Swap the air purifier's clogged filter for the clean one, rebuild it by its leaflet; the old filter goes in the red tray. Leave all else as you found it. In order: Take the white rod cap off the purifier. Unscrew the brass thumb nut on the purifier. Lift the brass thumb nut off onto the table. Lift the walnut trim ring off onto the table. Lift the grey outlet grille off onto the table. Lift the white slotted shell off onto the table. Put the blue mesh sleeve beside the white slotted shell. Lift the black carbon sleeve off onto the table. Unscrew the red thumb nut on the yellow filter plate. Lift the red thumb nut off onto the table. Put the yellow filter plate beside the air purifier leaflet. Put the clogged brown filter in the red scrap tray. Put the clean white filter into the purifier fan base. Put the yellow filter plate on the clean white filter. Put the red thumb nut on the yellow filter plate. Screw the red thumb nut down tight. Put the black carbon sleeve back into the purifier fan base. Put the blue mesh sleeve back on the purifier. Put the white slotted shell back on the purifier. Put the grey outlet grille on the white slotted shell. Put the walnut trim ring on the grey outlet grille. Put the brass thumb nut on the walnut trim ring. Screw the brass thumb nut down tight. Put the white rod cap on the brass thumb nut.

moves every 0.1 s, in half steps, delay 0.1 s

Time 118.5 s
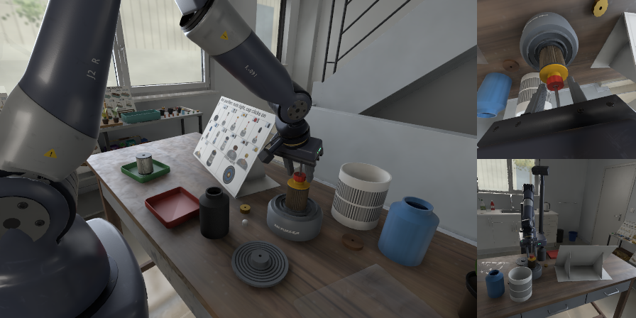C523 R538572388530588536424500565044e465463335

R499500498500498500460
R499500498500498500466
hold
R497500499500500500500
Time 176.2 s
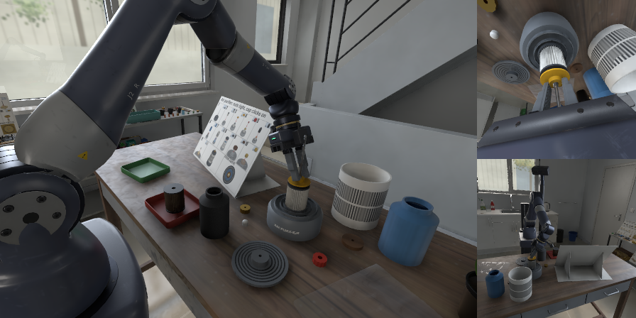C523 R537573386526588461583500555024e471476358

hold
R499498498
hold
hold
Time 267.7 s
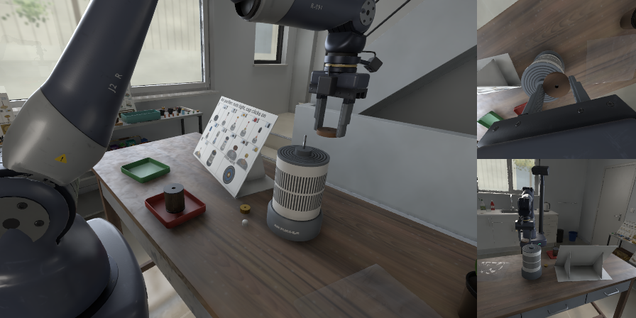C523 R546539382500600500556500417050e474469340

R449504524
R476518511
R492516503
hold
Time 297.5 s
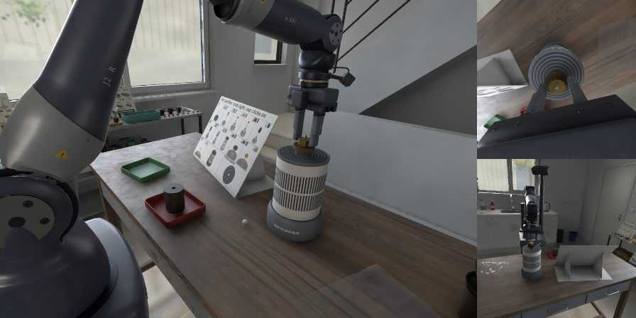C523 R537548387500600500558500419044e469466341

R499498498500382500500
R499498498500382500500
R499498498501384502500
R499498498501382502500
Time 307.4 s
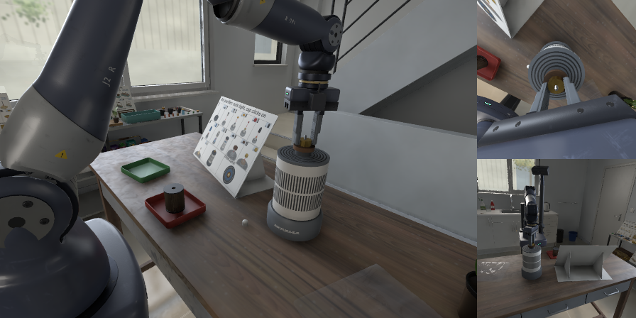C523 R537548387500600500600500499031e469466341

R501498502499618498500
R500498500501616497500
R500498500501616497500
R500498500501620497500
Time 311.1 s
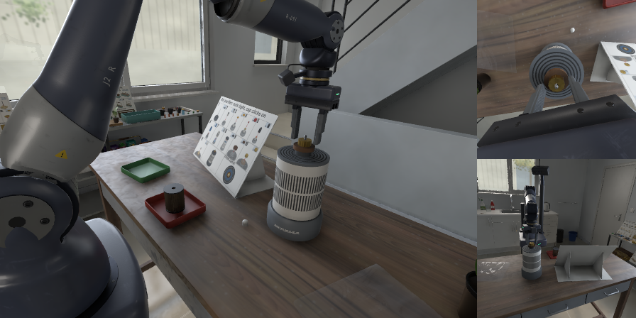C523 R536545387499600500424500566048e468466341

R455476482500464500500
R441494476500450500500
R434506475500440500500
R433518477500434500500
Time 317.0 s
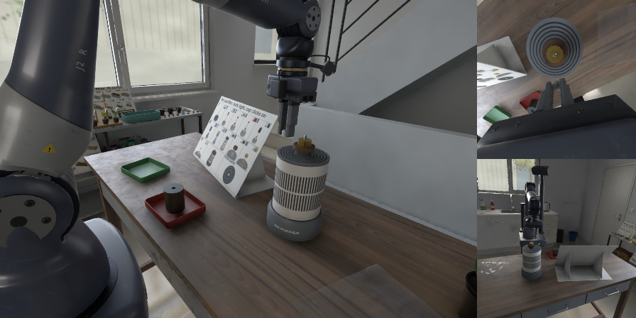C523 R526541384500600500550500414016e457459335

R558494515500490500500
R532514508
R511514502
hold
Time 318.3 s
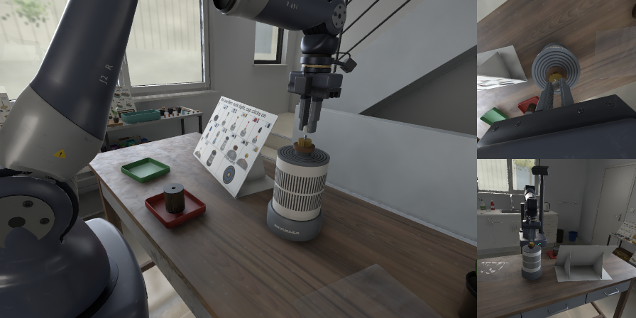C523 R537541387500600500556500417016e467465340

R497516499
R497512499
hold
R499500498
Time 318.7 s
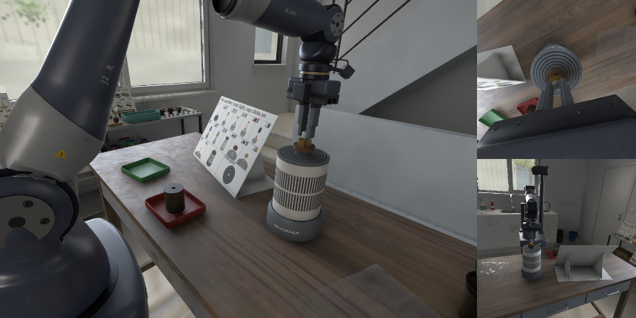C523 R536544387500600500556500417016e468466341

hold
hold
R499504498
R499510498
R499512498
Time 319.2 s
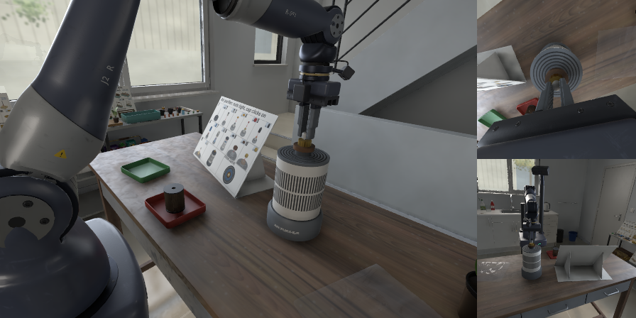C523 R537545387500600500556500417016e468466341

R499514498
R499514498
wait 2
R497504499
R497496499
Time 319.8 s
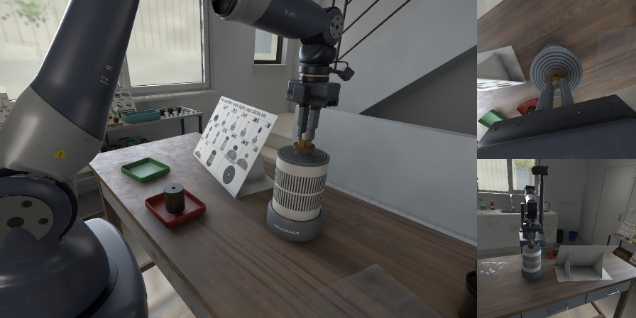C523 R537545387500600500556500417016e468466341

R497494499
hold
hold
R499492498500500500522
hold
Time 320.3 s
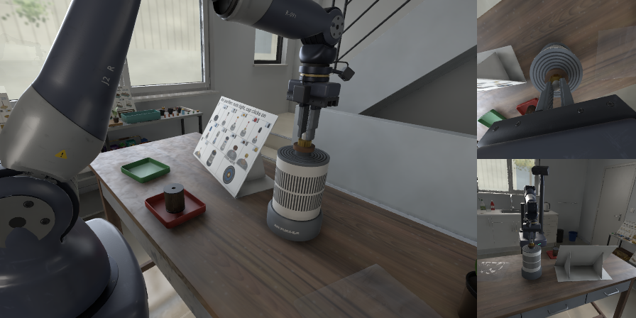C523 R537545387500600500556500417016e468466341

hold
hold
hold
hold
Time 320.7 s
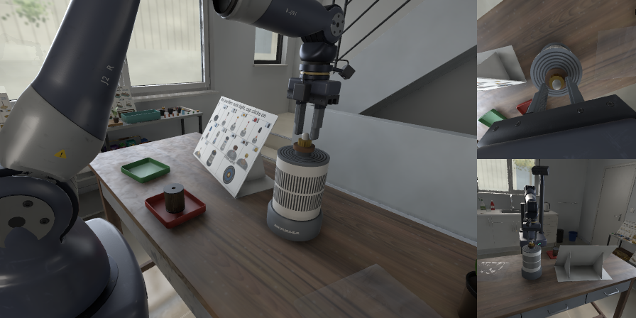C523 R537544387500600500556500417038e468466341

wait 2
R497480499
R494460496500500500540
R483446487500500500540
R466442476500500500540
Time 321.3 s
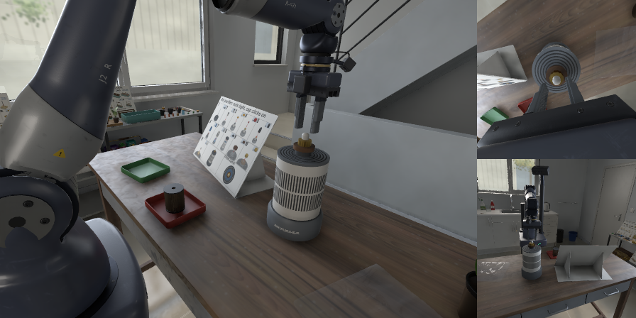C523 R535537386500600500556500417046e466464339

R447444464500500500540
R435452455500500500540
R440456457500500500540
R451456464500500500537
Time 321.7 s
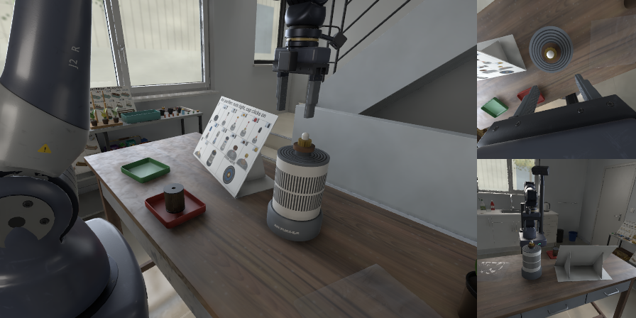C523 R524527379500600500556500417078e456458333

R466464476
R478476485
R489490493
R497496497
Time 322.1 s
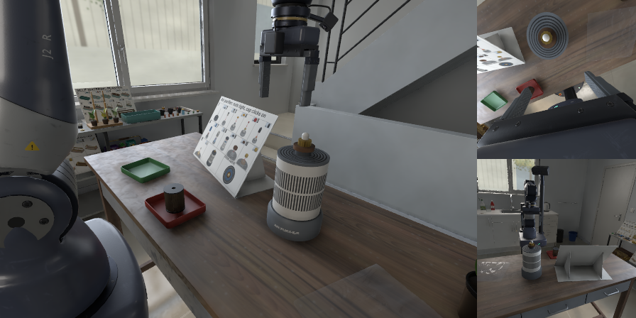C523 R518521374500600500556500417110e448455327

hold
hold
hold
hold
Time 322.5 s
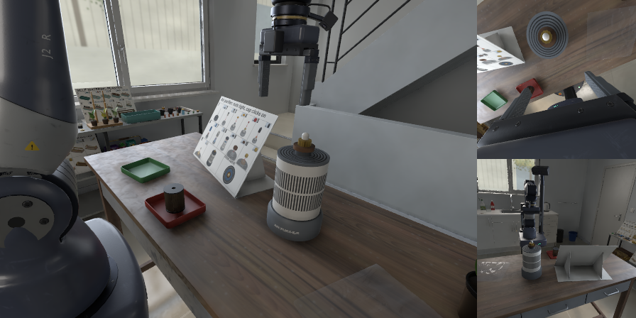C523 R518521374500600500556500417110e447455327

hold
hold
hold
hold
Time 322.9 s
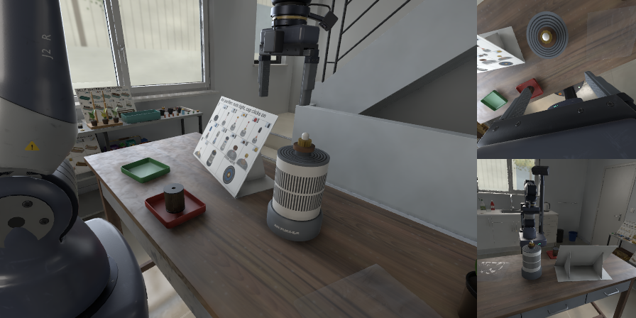C523 R518521374500600500556500417110e447455327

done
